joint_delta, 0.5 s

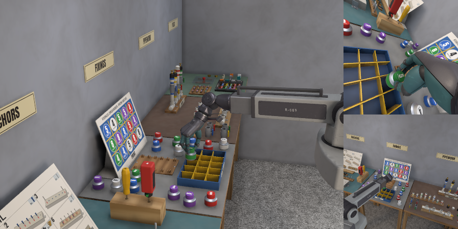R joints 15 85 74 34 -67 -67, 654 -55 907, 1 0 -100, 73 69 1, 25, tips 14 28 121, 24 67 123, 6 68 122, -8 28 65, -17 31 57. Torso joints 657. Base. Camera 428 1379 1639, 20 -91 -36, -98 -21 -1

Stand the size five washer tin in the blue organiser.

R501489502500507493485t501513496i499492498m500495498r500500499l501500501 B500500500
